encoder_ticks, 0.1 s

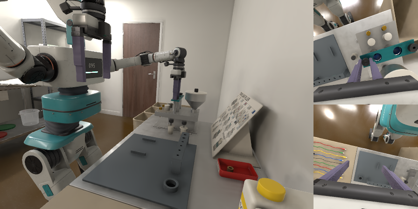R joints 144 55 -105 112 129 -106 58, 331 -252 347, 0 0 -100, 0 100 0, 128. L joints 106 38 -96 75 -79 97 -157, 546 256 208, 0 0 -100, 24 97 0, 28. Torso joints 353. Base. Camera 637 -724 394, -20 95 -24, 97 22 6
3683,2678,854,3320,3519,837,2711,128,3257,2485,950,2903,1155,3149,259,28,353,0,0,2048

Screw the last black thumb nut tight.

3683,2678,854,3319,3518,837,2710,128,3258,2480,948,2900,1153,3152,265,40,353,0,0,2048
